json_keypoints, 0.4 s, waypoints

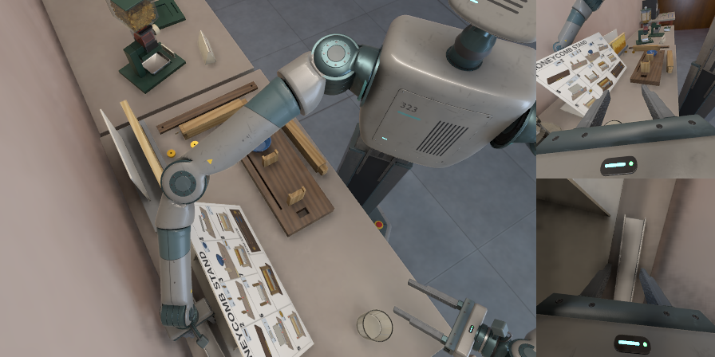R 699 -377 16, 8 12 -99, 81 -59 -1, 66. L 438 126 265, -24 -89 -40, -97 26 -1, 73. Base. Camera 654 -185 1178, -40 -14 -91, -36 93 1
{"right": {"points": [690.3, -391.1, 134.9, 664.7, -352.2, 16.3, 734.2, -402.3, 15.8]}, "left": {"points": [466.6, 232.0, 312.5, 393.1, 137.8, 264.7, 483.0, 113.4, 265.2]}, "base": [0.0, 0.0, 0.000]}

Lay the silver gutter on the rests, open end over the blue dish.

{"right": {"points": [690.6, -391.5, 134.4, 675.3, -360.3, 15.8, 723.8, -395.1, 15.4]}, "left": {"points": [467.3, 231.6, 312.0, 393.5, 137.4, 264.4, 483.4, 112.8, 265.1]}, "base": [0.2, 0.4, 0.001]}
